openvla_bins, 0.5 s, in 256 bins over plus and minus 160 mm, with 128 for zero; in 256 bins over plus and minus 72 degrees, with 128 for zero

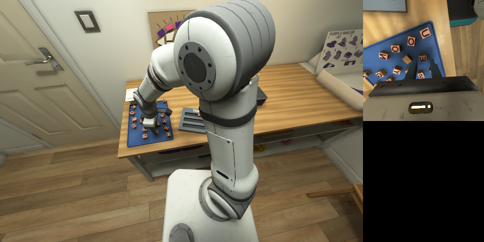R -140 38 664, 0 59 81, -6 81 -59, 32. Camera 620, 0 -59 -80

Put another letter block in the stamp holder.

127 136 142 127 127 127 74
